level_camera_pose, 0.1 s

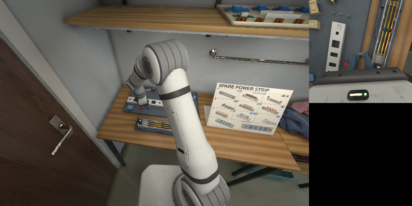R -44 621 529, 30 95 4, 12 1 -99, 21. Base. Camera 726, 0 74 67, 100 0 0
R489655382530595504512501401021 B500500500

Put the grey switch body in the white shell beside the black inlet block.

R486656371530595498496500400000
